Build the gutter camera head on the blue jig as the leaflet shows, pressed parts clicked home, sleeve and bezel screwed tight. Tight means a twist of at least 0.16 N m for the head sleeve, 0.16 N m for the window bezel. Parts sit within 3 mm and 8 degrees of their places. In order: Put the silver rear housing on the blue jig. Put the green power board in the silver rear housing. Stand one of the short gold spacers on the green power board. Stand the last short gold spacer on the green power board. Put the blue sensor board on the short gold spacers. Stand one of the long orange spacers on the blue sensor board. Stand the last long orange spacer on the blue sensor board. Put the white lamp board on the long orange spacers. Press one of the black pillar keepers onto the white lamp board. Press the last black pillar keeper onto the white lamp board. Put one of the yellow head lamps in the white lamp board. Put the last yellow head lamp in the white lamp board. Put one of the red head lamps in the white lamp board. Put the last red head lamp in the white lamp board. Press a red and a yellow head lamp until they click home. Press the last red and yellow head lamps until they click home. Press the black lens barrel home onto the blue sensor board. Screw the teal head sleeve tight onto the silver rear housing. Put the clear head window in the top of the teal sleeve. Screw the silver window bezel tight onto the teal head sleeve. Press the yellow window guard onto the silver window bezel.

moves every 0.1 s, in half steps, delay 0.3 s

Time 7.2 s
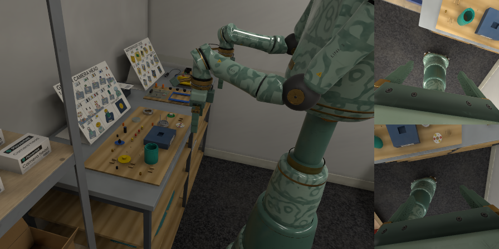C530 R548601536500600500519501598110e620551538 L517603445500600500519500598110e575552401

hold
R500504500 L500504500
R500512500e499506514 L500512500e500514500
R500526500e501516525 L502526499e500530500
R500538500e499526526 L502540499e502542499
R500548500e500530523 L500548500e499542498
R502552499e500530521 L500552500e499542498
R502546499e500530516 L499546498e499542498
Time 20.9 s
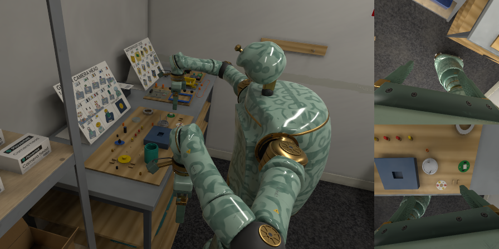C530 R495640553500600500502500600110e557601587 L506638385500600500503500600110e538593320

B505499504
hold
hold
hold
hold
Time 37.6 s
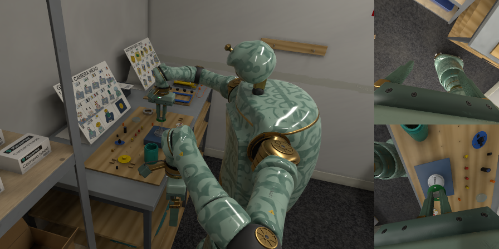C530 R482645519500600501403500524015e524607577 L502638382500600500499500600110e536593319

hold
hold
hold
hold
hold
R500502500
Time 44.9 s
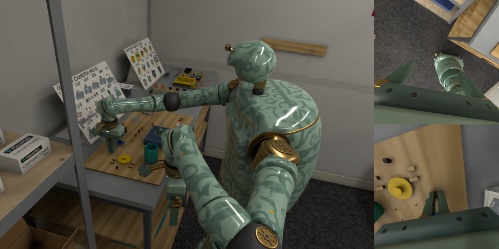C530 R431672488500600500404500527009e493623525 L503638382500600500499500600110e536593319

R505474501
R526462513
R550458527
R569456539
R581454544
R583454544
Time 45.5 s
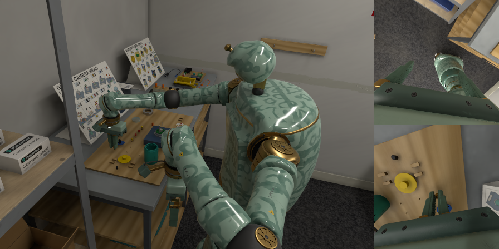C530 R434666490500600500404500527009e493622529 L502638382500600500499500600110e536593319

R583456544e538476582
R586456545e540470576
R586454545e545466573
R586454545
R583456544
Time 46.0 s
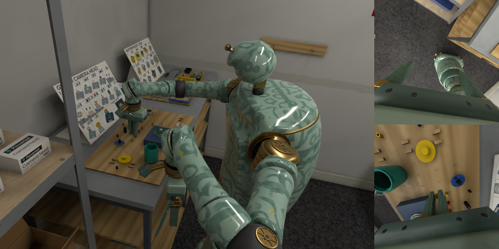C530 R455654501499600500404499527009e502617552 L503638382500600500499500600110e536593319

R580468542
R572480537
R546504524
R520522511
R506520503
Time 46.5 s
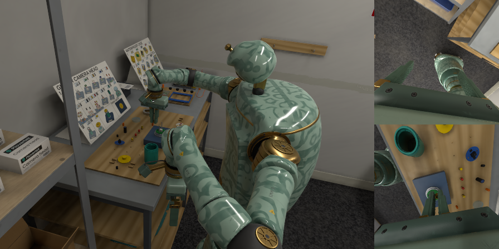C530 R477644513499600500404499527009e515608569 L503638382500600500499500600110e536593319

hold
hold
hold
hold
hold
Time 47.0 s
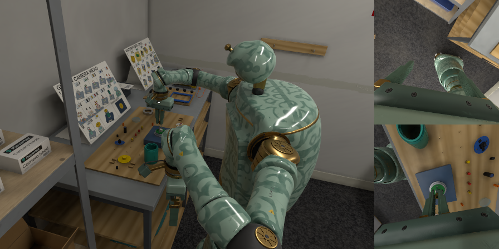C530 R481647515500600500404500527009e520609574 L503638382500600500499500600110e536593319

R500500500
R499504498
R501506497
R501506497
R500508500
R500508500
R500506500
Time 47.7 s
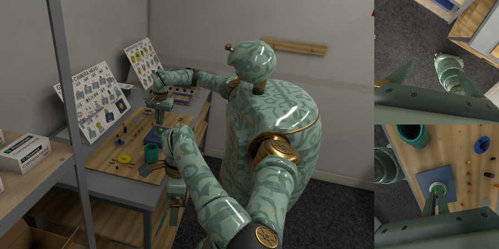C530 R481648514500600500404500527009e520609573 L503638382500600500499500600110e536593319

R500502500498500501500
hold
hold
hold
R503510501
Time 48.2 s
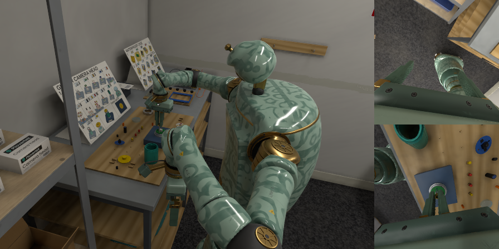C530 R480650514500600500404500527009e520611573 L503638382500600500499500600110e536593319

R503522501
R500534500e502526496
R500540500e505532497
R500534500
R502522499
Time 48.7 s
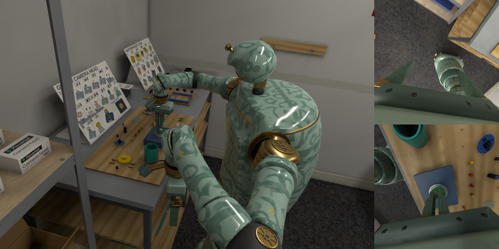C530 R481653515500600500404500527009e521612574 L503638382500600500499500600110e536593319

hold
R500502500500500500509
R500500500
hold
hold
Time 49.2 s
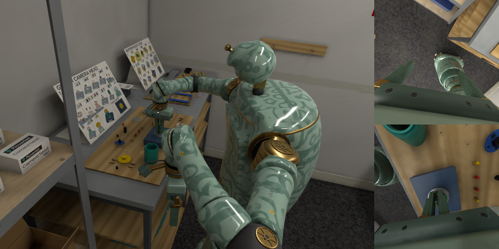C530 R481659514500600500404500527009e522617573 L503638382500600500499500600110e536593319

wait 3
R501486502
R500470500
R501444497
R499428487
R492446454
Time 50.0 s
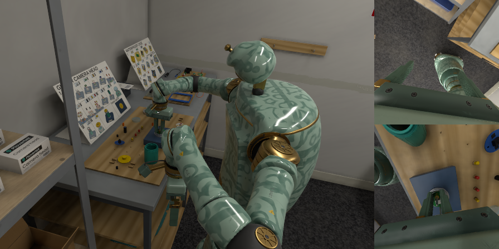C530 R481658514500600500404500527018e522617573 L503638382500600500499500600110e536593319

R483476419500500500503
R480500401
R478510395e431508420
R478512395500500500500e436514412
R479512396e445514409
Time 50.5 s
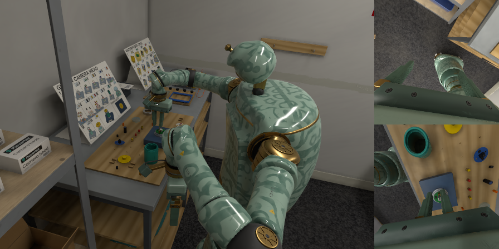C530 R479646505500600500404500527021e512609567 L503638382500600500499500600110e536593319

R481514395e452512405
R481516395498500501503e459512406
R479522396e467518406
R481532403e477526409
R486554425e492546426
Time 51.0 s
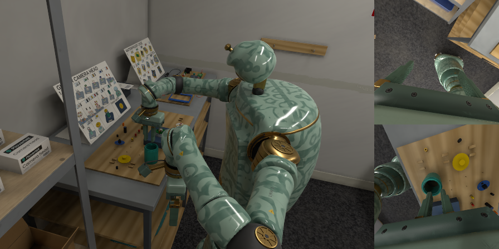C530 R473649478501600501404500527021e496611544 L502638382500600500499500600110e536593319

R492570449
R495566475
R498548492
R500526500
hold
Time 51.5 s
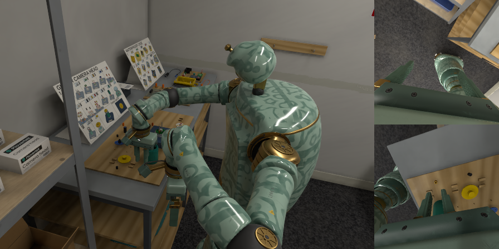C530 R469660456501600501404501527024e491619523 L503638382500600500499500600110e536593319

hold
R500500500
hold
hold
hold
hold
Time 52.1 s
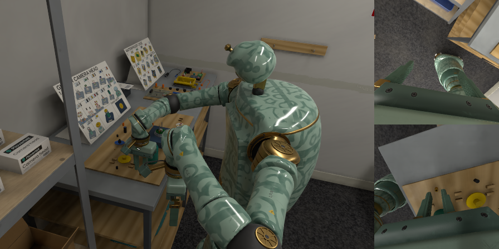C530 R468667454500600500404500527024e493624522 L503638382500600500499500600110e536593319

R500506500
R500516500
R502522499
R503522501
R503514501
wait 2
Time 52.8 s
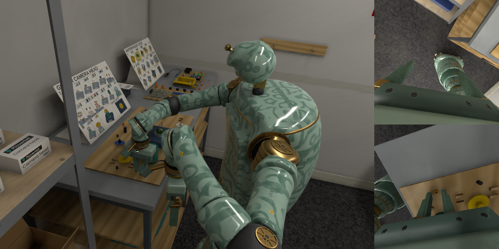C530 R468670454500600500404500527024e493626522 L503638382500600500499500600110e536593319

R500498500501500502483
hold
hold
hold
hold
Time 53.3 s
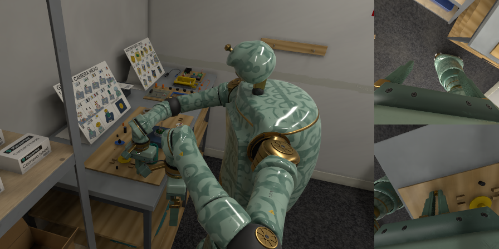C530 R468672454500600500404500527009e494627522 L503638382500600500499500600110e536593319

hold
R500486500
R501468502
R503440510e487460510
R505418520e487444521
R509412543e493436543
R515422570e502440568
R521446592e515458586
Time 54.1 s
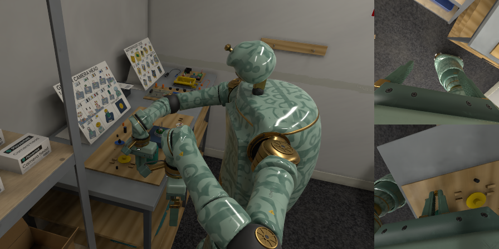C530 R468665455499600500404499528009e492623523 L503638382500600500499500600110e536593319

R523468604e530476596
R525480608e541486599
R526486610501500497500e550492598
R526492612e558496593
R524492613e566496591
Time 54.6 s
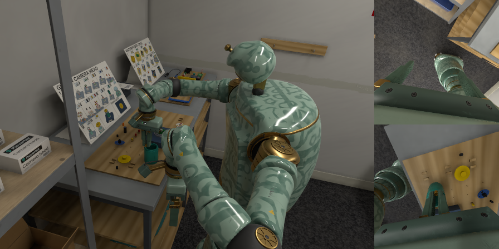C530 R472648474499600500404499527009e495610541 L502638382500600500499500600110e536593319

R526490612
R526490610
R525492608
R523496600
R515508570
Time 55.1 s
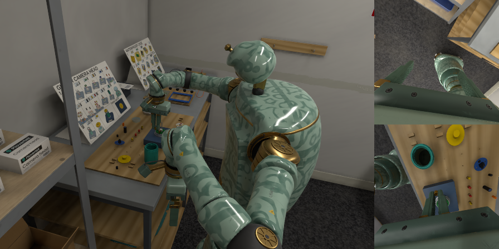C530 R479645503500600500404500527009e511609566 L503638382500600500499500600110e536593319

R508520537
R504518514
hold
hold
hold
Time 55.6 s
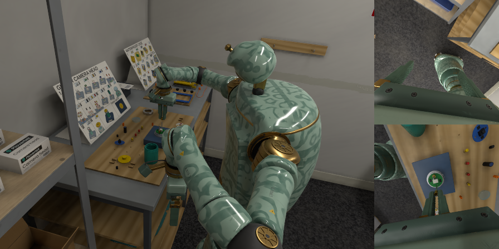C530 R483646524500600500404500527009e528608579 L503638382500600500499500600110e536593319

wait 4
R500502500
R500506500
R502508499
R502508499
R500506500
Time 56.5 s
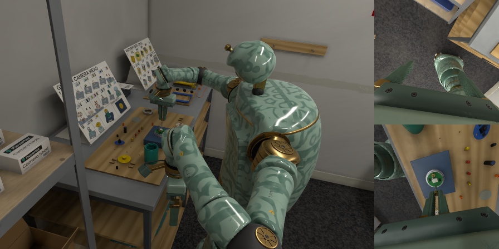C530 R483647524500600500404500527009e528608579 L503638382500600500499500600110e536593319

R500506500
hold
hold
hold
R502508499
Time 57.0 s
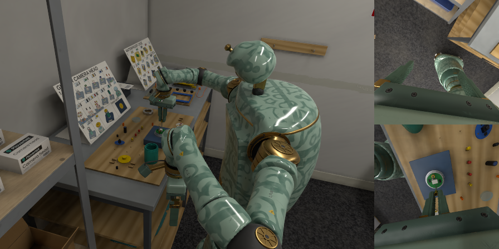C530 R483649524500600500404500527009e528609579 L503638382500600500499500600110e536593319

R500522500
R501534502e506526499
R501540502
R502534499
R502522499
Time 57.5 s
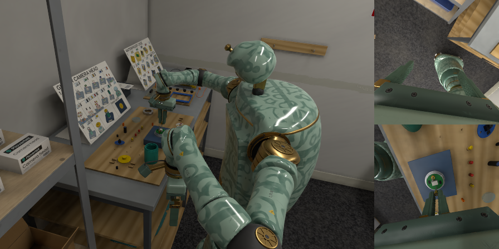C530 R483653524500600500404500527009e529611579 L503638382500600500499500600110e536593319

R500510500
R500502500500500500509
hold
hold
hold
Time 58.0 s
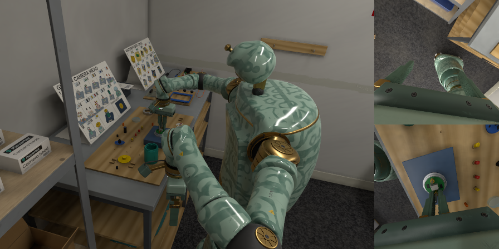C530 R483659524500600500404500527011e530615579 L503638382500600500499500600110e536593319

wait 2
R500486500
R500470500
R500446500
R496430498498504501503
R468438488496522500500
R436464477491542501503
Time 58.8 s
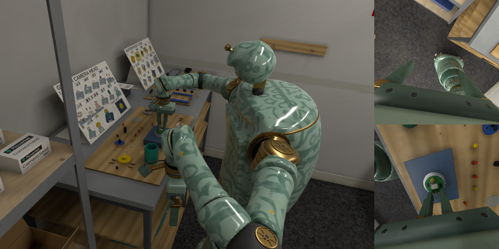C530 R483656524500600500404500527018e529614579 L503638382500600500499500600110e536593319

R415498468489554502500
R408522465489558502500
R407534466488560500500
R407536466488560500504
R406536464487560498500
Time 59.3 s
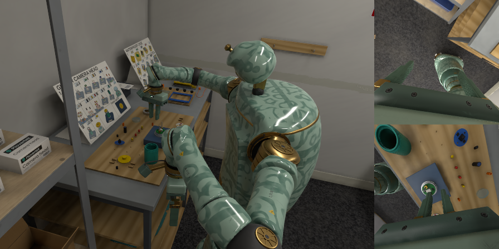C530 R471645520499600495414502551022e520609574 L502638382500600500499500600110e536593319

R407538463487560498500e453528439
R415544468489556497500e462530441
R429548474490546499500
R457546486493528500500
R483540494498512501503
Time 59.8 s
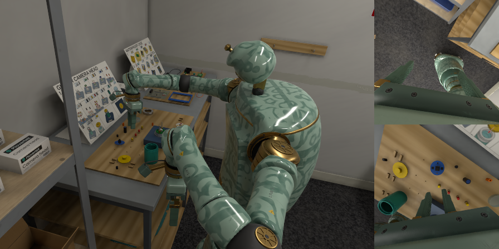C530 R446654511497599485454511588026e507614560 L502638382500600500499500600110e536593319

R497524499
hold
hold
hold
hold
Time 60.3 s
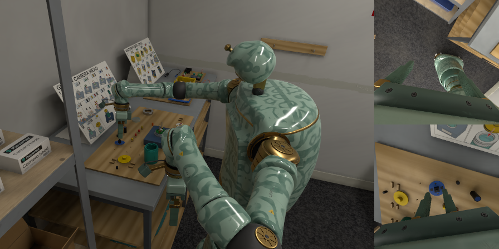C530 R436664507495598482475516595029e502620552 L503638382500600500499500600110e536593319

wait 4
R499508498500500496500
R497520495500502493500
R497528495500502493500
R500528496
R501518497500500500500
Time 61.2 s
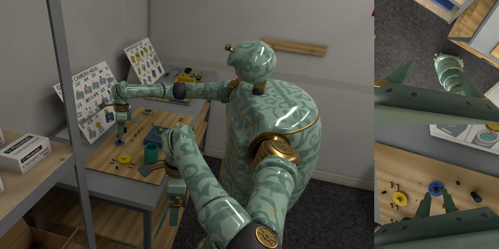C530 R436666507496598482475517595029e502620551 L503638382500600500499500600110e536593319

hold
hold
hold
R500500500500500500480
hold
R502498499
